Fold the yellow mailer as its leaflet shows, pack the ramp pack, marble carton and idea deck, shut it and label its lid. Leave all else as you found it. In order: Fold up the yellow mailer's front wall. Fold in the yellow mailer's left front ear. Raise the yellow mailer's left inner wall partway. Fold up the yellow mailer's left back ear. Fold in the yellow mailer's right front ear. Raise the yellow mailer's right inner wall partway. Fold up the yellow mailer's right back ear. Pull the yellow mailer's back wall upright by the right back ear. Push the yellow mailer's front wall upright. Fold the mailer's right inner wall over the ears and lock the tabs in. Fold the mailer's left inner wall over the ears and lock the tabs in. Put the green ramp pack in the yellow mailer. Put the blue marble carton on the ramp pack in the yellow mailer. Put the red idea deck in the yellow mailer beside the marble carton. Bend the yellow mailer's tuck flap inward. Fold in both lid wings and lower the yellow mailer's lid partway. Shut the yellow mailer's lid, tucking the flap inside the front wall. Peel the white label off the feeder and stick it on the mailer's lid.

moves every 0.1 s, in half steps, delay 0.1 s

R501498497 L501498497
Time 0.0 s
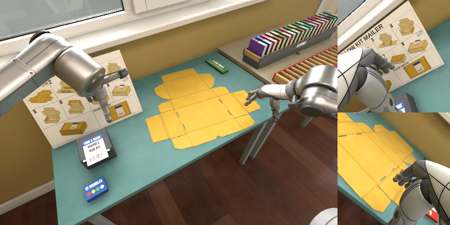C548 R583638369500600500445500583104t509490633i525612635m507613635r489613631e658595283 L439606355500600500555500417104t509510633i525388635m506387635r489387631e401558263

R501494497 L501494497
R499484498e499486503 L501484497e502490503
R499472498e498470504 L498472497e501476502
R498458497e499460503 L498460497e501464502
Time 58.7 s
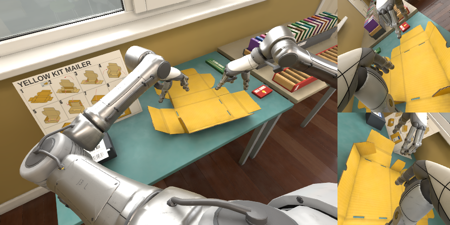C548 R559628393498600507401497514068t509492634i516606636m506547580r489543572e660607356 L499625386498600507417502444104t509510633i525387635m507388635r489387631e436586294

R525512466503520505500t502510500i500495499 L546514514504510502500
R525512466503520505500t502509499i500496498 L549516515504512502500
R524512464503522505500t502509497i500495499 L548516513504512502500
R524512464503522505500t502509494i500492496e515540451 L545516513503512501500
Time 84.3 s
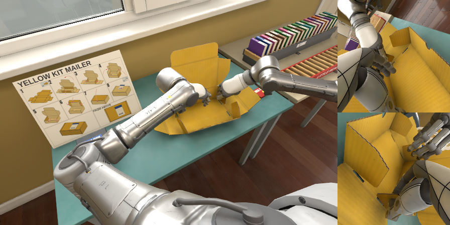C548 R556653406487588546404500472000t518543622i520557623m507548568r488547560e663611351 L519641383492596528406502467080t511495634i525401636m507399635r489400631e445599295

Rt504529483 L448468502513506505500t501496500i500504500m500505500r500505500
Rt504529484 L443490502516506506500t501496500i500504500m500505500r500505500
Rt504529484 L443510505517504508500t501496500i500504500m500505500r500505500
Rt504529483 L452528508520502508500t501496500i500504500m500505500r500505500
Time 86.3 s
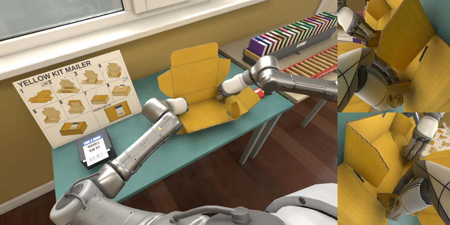C548 R556653406487588546404500472000t519544622i520557623m507548568r488547560e663611351 L499655392481574564404500472019t515469635i525434636m506433636r489433631e444611277

Rt504529483 Lt501495500i500506500m500506500r500505500
Rt504529483 L499500498503500501500t501495500i500506500m500506500r500505500
Rt504529483i506475483 Lt501495500i500506500m500506500r500505500
Rt504529483 L502500499t501495500m500505499r500505500
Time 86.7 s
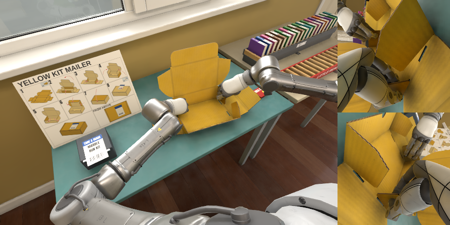C548 R556653406487588546404500472000t519544622i520557623m507548568r488547560e663611351 L499655392481573565404500472005t516463635i525442636m506441636r489439631e444611277

Rt504529483 Lt501495500i500503499r500504500
Rt504529483 Lt501485495i498510496m500505498r500506500
Rt504529483 Lt504470486i496518492m499509495r500505498
Rt504529483 Lt506459476i494524487m499513492r500508496
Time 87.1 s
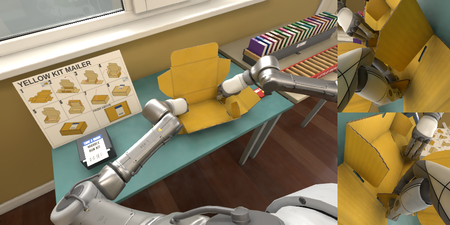C548 R556653406487588546404500472000t519544622i520557623m507548568r488547560e663611351 L499655392481573565404500472000t517460635i525446636m507444636r489443633e444612277

Rt504529483 L499500498t505460478r500509496
Rt504529483 L499504498t505460478i494525487m499513493r500507497
Rt504529483 L499506498t505460478i494524488
Rt504529483 Lt505460478r500507497
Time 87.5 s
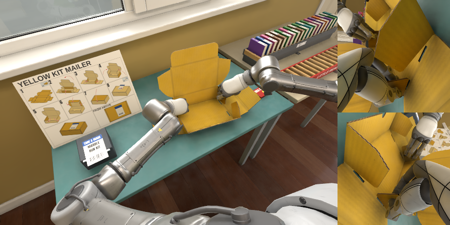C548 R556653406487588546404500472000t519544622i520557623m507548568r488547560e663611351 L499655392482573566404500473000t517459634i525446635m509445635r489444632e444612277

Rt504529483 L497506499t505460478
Rt504529483 Lt505460478
Rt504529483 Lt505459478
Rt503523488i504481488 L497506499t505459478
Rt501508497i501493497 Lt505459478
Rt500499500i500500501 Lt505459477
Ri500501500 Lt505459477
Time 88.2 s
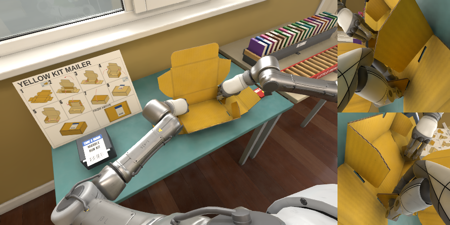C548 R557653406487588546404500472000t518544622i520557623m507548568r488547560e663612351 L499655392482573566404500473000t517459634i525447635m509445635r489445632e444612277

Rt500499500 Lt505459477
Ri500501499 Lt505459477i494523488
Rt500498500i500503500 Lt505459477
Rt499493500i499508500m500499504r500498503 Lt505460477r500507496
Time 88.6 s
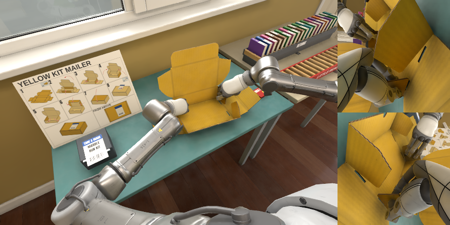C548 R557654406487588545404500472000t518541622i519559623m507548568r488547560e663612351 L499655392481573566404500473000t517459634i525447635m509445635r489445632e444612276

Rt498490499i498510500m500499506r501497507 Lt505459477
Rt498489500i498511500m500500506r501497507 Lt505459477
Rt499490500i499510500m500500507r500499506 Lt505459477
Rt499491500i499509500m500500506r500500504 Lt506459477
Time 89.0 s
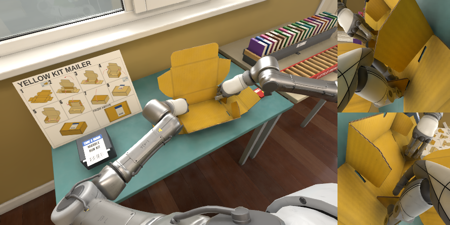C548 R557654406487588545404500472014t516530622i518571623m507548574r489544567e663612351 L499655392482573566404500473000t517459634i525447635m509446635r489445631e444612277

Rr500500503 Lt506459477m496513493
Rm500500502 Lt506459477
Lt506459477
Lt506459477
R501496497 Lt506459477
Lt506459477
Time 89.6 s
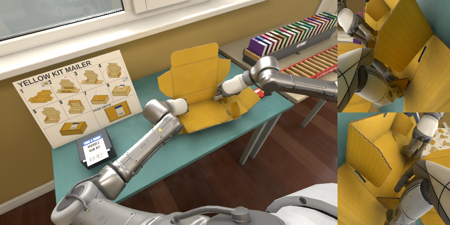C548 R557654406487588545404500472025t515523622i517579623m507547580r489544571e663612351 L499655392482573566404500473000t517459634i525447635m509446635r489445631e444612277

R501490494 Lt506459477
R504460478498502501500 Lt506459477
R506428459497504502500 Lt506459477
R501424451490514507500 Lt506459477
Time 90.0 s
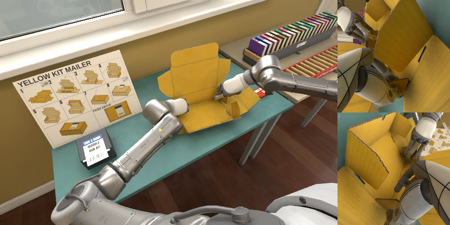C548 R557650404487588545404500472025t515522622i517579623m507547580r489544571e664611351 L499655392482573566404500473000t517459634i525447635m509446635r489445631e444612277

R493440454485526510500 Lt506459477
R485458460482532512500 Lt506459477i494522489
R482470464482532512500 Lt506459477
R482476466482532512500 Lt506459477
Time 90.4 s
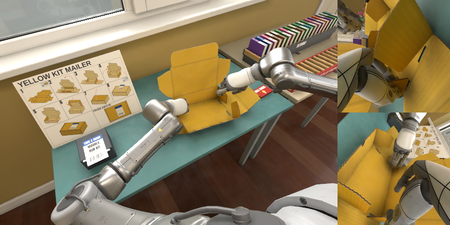C548 R556637395488591539401492488025t515522622i517579623m507547580r489544571e665613349 L499655392481573566404500473000t517459634i525447635m509446635r489445631e444612277

R483478468482532512500 Lt506459477
R483480468485532513500 Lt506459477
R482482466485532513500 Lt506459477
R479486466486532512500 Lt506459477
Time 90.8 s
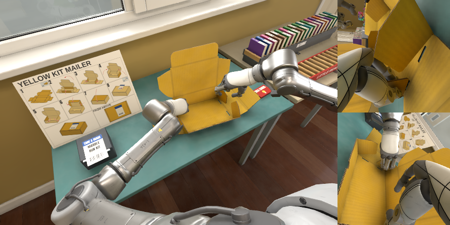C548 R553633388487595530402483513025t515522622i517579623m507547580r489544571e660621344 L499655392481573566404500473000t517459634i525447635m509446635r489445631e444612277

R478490464487532513500 Lt506459477m496514492
R476496461489534512500 Lt506459477
R473500460491534511500 Lt506459477m497513493
R470508460495536511500 Lt506459477
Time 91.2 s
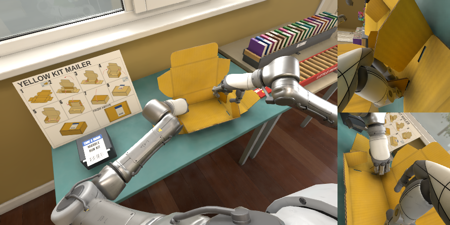C548 R548631380484596523411476538025t515522622i517579623m507547580r489544571e651631335 L499655392481573566404500473000t517459634i525447635m508446635r488445631e444612277

R468516457498536511500 Lt506459477m500510495
R467522455500536510500 Lt506459477i494523488m503506497
R466528453501536509500 Lt506459477m502507497
R463530453503536508500e451530439 Lt505459477m499511494
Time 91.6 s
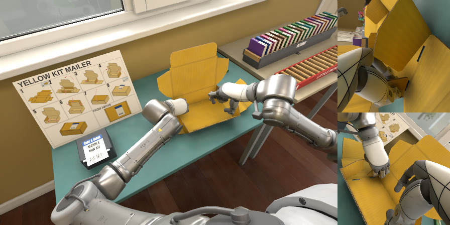C548 R542634371483595524426471560025t515522622i517579623m507547580r489544571e638642321 L499656392481573566404500472000t517459634i525446636m506445635r488445631e444612277

R463530453503536508500e466516468 Lt505460477
R464530454503538508500e471506486 Lt505460477m500510495
R463532457504536509500e468504488 Lt505460477m502508496
R464538472503532508500e465506480 Lt505460478
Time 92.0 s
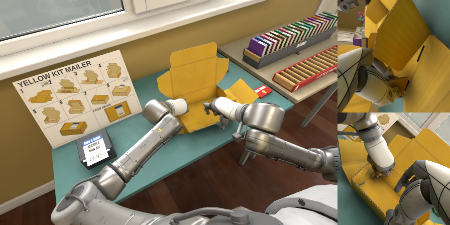C548 R534640362484594530447466578025t515522622i517579623m507547580r489544571e629646312 L499656392481573566404500472000t517458634i525446636m504445635r488445631e444612277

R468544488500526507500e465508473 Lt505460478m500510495
R481530496501516504500 Lt505460478m499512494
Lt505460478
Lt505460478
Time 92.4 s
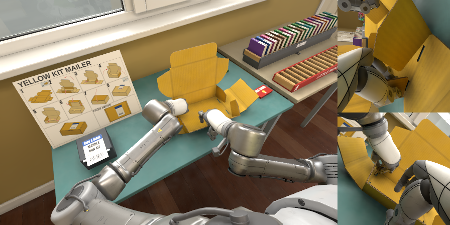C548 R527648358486593535464463586025t515522622i517579623m507547580r489544571e623647307 L499656392482573566404500472000t517458634i525446636m507445635r488445631e444612277

Lt505460478m497513493
Lt505460478
Lt505460478m496514492
Lt505460478
Lt505460478
Lt505460477
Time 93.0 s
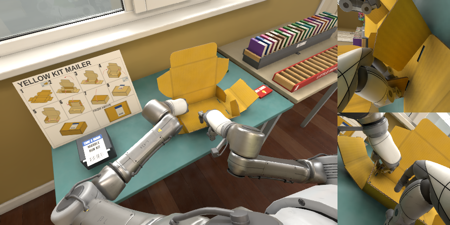C548 R527648358486593535464462586025t515522622i517579623m507547580r489544571e623647307 L499656392482573566404500473000t517459634i525446636m508446635r488445631e444612277

Lt505460477m497513492
Lt505460478
Lt505460478m498512493
R500510510 Lt504460478m500510495r501506497
R494528526 Lt504460478
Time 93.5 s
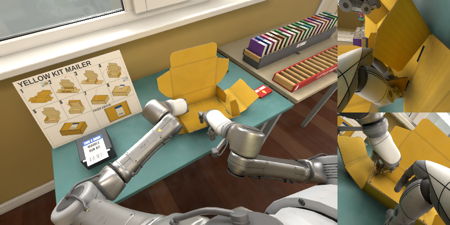C548 R527648358486593535464462585025t515522622i517579623m507547580r489544571e623647307 L499656392482573566404500473000t517459634i525446636m506446635r489445631e444612277

R490524538 Lt504460478
R489494541 Lt504460478m498512494r500505498
R490474538 Lt504460478m498512493
R492476534e490486543 Lt504460478m500510495
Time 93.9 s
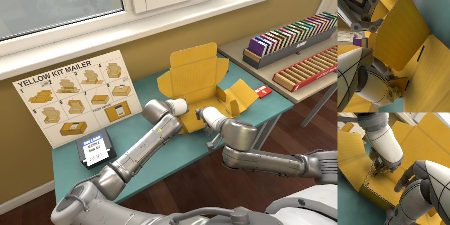C548 R525650366486593535464463586025t515522622i517579623m507547580r489544571e622646310 L499656392481573566404500472000t517459634i525446636m503446635r489445631e444612277

R493484529t500501500e499482552 L501508497507498503500t504460478m504506497
R493488529e499480549 L503512493516498506500t504460478r500505498
R494490526e497484538 L504516488524498508500t504460478m501510495
R494494523t500502500 L504516488527498508500t504460478m499512494
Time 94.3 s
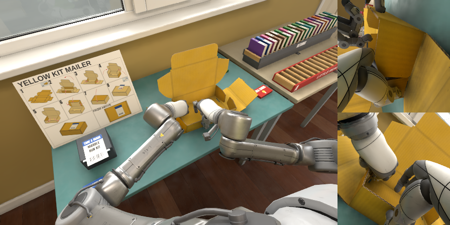C548 R523647373486593535464462586026t515521622i517579623m507547580r489544571e620643319 L499656391479567571404500472000t517458634i525446636m507445636r489445631e446615274

R501484504 L505514489522500507500t504460478m499512493r500506497
R509460474t501504500 L504512492t504460478r500507497
R520434462499496498500t501505499e502490521 Lt504460478m498512493
R532416476496490498500t500501500e514474556 Lt504460478m496514492
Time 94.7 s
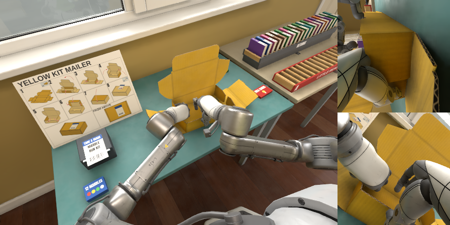C548 R523644373486593535464462585025t515522622i517579623m507547580r489544571e619642321 L499657391477558578404500472000t517459634i525446636m509446635r489446631e451623267

R548424499493480493500t500499500 Lt504460478m497513492
R565450514490472490500e553482539 Lt504460478m498511493
R576470519489466488500 Lt503460478m500510494
R577478520489464488500 Lt503460478m503506497
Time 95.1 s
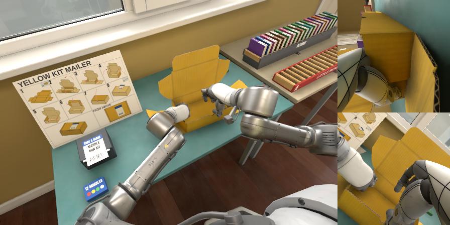C548 R534629371486595528449469580024t515523622i517579623m507547580r489544571e626637331 L499657391477559578404500472000t517459634i525446636m503446635r488446631e450623267

R576480523489464488500 Lt503460478r501507497
R576482523489464488500 Lt503460478m499510494
R577482525490464490500 Lt503460478m499512494
R577484527492464491500 Lt503460478m500510494r500506497
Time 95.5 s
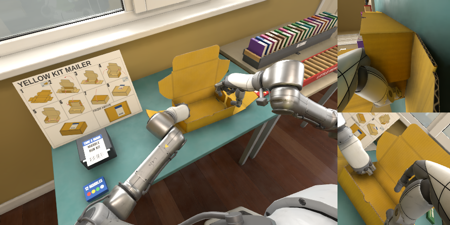C548 R550626376488598517427480565024t515523622i517579623m507547580r489544571e645631338 L499657391477559578404500472000t517459634i525446636m505446635r489446631e450623267

R579488531493464493500 Lt503460478
R578492536497462495500 Lt503460478m497513492
R580496542499462498500 Lt503460478
R579500548501462502500 Lt503460478m499511494
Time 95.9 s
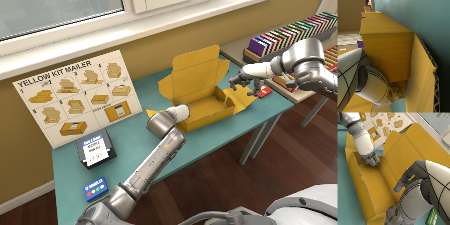C548 R567623383489599511411485544024t515523622i517579623m507547580r489544571e667618343 L499657391477559578404500472000t517459634i525446636m506446635r489446631e450623267

R578504551504462502500 L499510496t503460478m501508496
R577506552505462504500 Lt503460478m500510495
R577506552506462505500e558442492 Lt503460478m498512493
R576506555505464507500e541452496 Lt503460478
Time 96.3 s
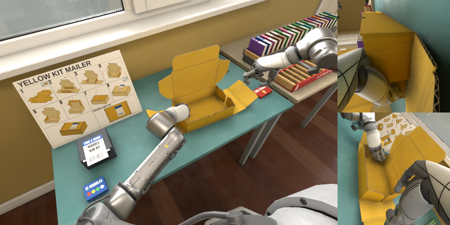C548 R583624394484598511403483517024t515523622i517579623m507547580r489544571e685603342 L499657391477559578404500472000t517459634i525446636m508446635r489446631e450623267

R558504543503472505500 Lt503460478m497513492
R528500520 Lt503460478
R506498501502496499500 Lt503460478m498511494
Lt503460478m501507497
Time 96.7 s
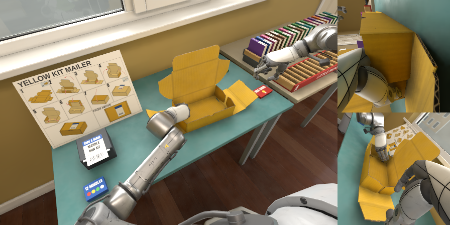C548 R593625401479597510402479501024t515523622i517579623m507547580r489544571e691596341 L500657391477559578404500472000t517459634i525446636m504446635r489447631e450623267

R498500497 Lt503460478r500506497
Lt502460478m501508496
Lt502460478m501509495
R495500496 Lt502460478
Lt502460478m499510494
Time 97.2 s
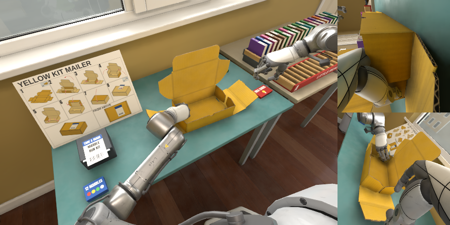C548 R593625401480597511402480501024t515523622i517579623m507547580r489544571e691596341 L500657391477559578404500472000t517459634i525446636m506446635r489446631e450623267

Lt502460478m498511494
Lt502460478m499510494
Lt502460478m502507496r500507497
Lt502460478
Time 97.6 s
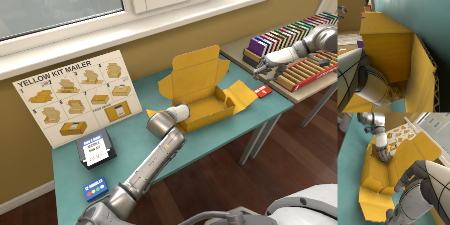C548 R592625401480597511402480501024t515523622i517579623m507547580r489544571e691596341 L500657391477559578404500472000t517459634i525446636m503446635r489447631e450623267

Rt499498503i500503504m500500504r500500501 Lt502460478m501508496
Rt498490509i501514510m499503521r500498512 Lt502460478m500510495r501508496
Rt495478511i502525511m498526545r499508538 Lt501460478i494524487
Rt495472507i504527506m499551547r497545556 Lt501460478m499510494
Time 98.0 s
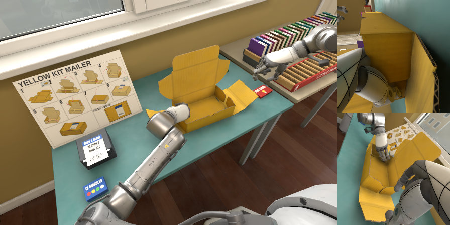C548 R592625401480597511402480501027t515521625i517582627m507547583r489543572e691596341 L500657391477559578404500472000t517459634i525446636m506446635r488447631e450623267

Ri506514501m501552528r500563543 Lt501460478m498511493r500507497
Ri506507499r501555517 Lt501460478m498511494r500506497
Rt499496499m501519501r501527501 Lt501460478m499510495
Rr500512499 Lt501460478m500508495r500507496
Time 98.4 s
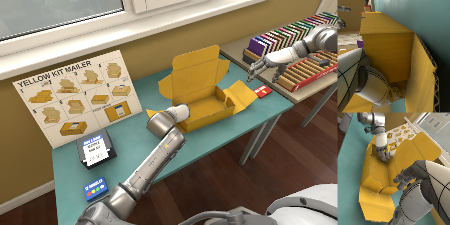C548 R592625401480597511402480501098t509492634i523611635m506602635r488602633e691596341 L500657391477559578404500472000t517459634i524446636m505446635r489447631e450623267

Rm500506500r500505499 Lt501460478m502507496
R505504504501496504500t501505501i500494501m500493500r500497499 Lt501460478m501508496
R515514511501492509500t501509501i500490501m500489500r500491500 Lt501460478r500506497
R522522519502490511500t502511500i500488500m500489499r500489500 Lt501460478i494525487m500509495
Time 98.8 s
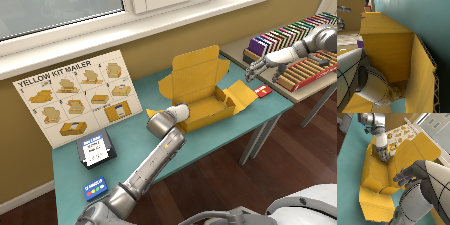C548 R592626401479597511402479500103t509492633i525611635m506610636r489611631e691596341 L500657391477559578404500472000t517459634i524446636m505446635r489446631e450622267

R522522521503490512500t502510500i500490500m500491500r500490500 Lt501460478
R522524521503490512500t501509500i500490500m500495500r500490500 Lt500461478
R522524521503490512500t501504500i500495500m500495500r500495500 Lt500461478
R524522520503490512500t501504500i500496500m500495500r500495500 Lt500460478r500507496
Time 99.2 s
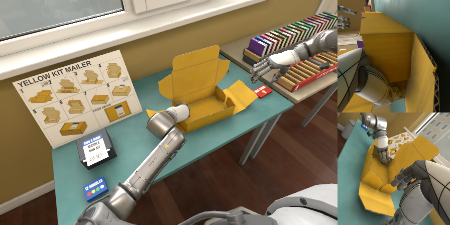C548 R597631405470595510405470492075t511505634i525595635m506597635r489597631e691599339 L500657391477559578404500472000t517459634i525446636m505446635r489446631e450623267

R524524520503490512500t500499500i500499500m501500500 Lt500460478
R523524523503490512500t500509500i500494500m500498500 Lt500460478
R523524523503490512500t500501500i500499500 Lt500460478
R522524521503490512500t500503500i500499500 Lt500460478
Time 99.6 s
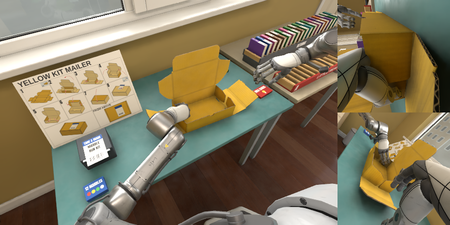C548 R602636410460591510409462484067t512509634i525591635m507594635r489592631e689603338 L500657391477559578404500472000t517459634i525446636m505446635r488446631e450623267

R524524520504490509500t500498500i500502500 Lt500460478
R518518516503492508500 Lt500460478
Lt499461478
Ri500501500 Lt499461478
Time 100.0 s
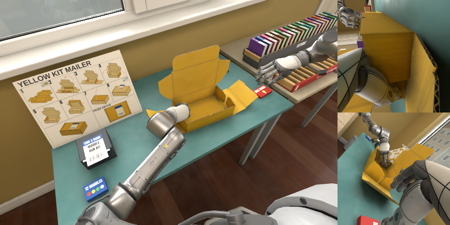C548 R606641415452587509414455477065t512511634i525591635m506592635r489592631e685606340 L500657391477559578404500472000t517459634i525446636m505446635r488447631e450623267

Lt499460478
Lt499460478
Lt499460478
Lt499460478
R499496498 Lt499460478
Lt499461478
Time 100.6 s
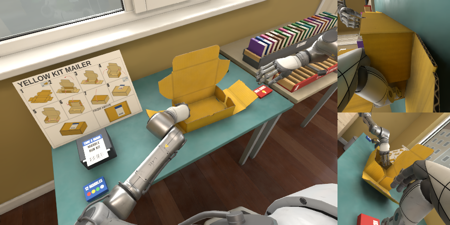C548 R606641415452587509414455477066t512510634i525592635m506592635r489592631e685606340 L500657391477559578404500472000t517459634i525446636m505446635r488447631e450622267

Lt499461478
Lt499461478
Lt498460478
R498502501501500497500 Lt498460479
R492520513504498485500 Lt498460479
R486538526507496471500 Lt498460479
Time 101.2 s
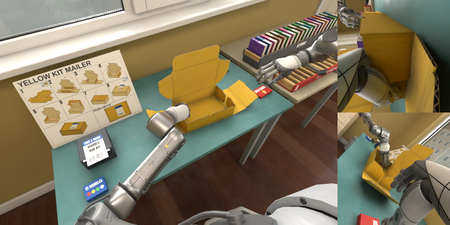C548 R606641415452587509414455477066t512510634i525592635m506592635r489592631e685606340 L500657391477559578404500472000t517459634i525446636m505446635r488447631e450622267

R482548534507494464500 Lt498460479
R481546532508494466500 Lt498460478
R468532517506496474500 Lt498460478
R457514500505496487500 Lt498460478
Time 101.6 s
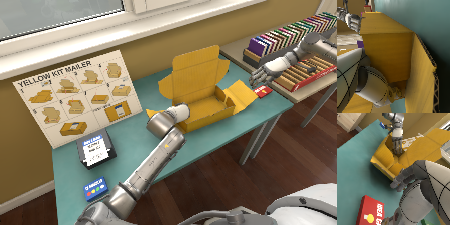C548 R604651422472595512407476471066t512510634i525592635m506592635r489592631e678604348 L500657391477559578404500472000t517459634i525446636m505446635r488447631e450623267

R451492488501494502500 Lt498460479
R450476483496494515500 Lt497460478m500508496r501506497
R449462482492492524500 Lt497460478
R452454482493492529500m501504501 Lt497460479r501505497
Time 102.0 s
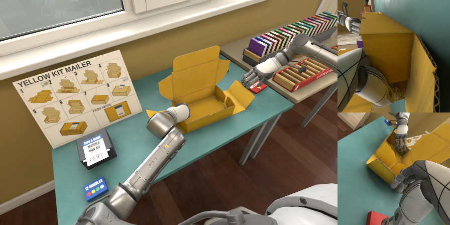C548 R595650421473596511408477468064t512510634i525592635m506589635r489592631e673605351 L500657390477559577404500472000t517459634i525446636m505446635r489447630e450623267

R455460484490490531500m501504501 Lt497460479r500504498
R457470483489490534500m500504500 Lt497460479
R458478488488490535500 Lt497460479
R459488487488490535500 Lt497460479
